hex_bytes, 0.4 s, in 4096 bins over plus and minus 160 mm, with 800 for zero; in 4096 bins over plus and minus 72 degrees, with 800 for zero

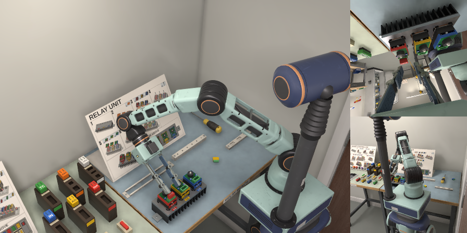R 28 1235 1046, 58 56 -59, 71 1 70, 38. Base. Camera 1382, 2 65 76, 100 -4 0

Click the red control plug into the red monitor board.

842899843800800800B9B800800800
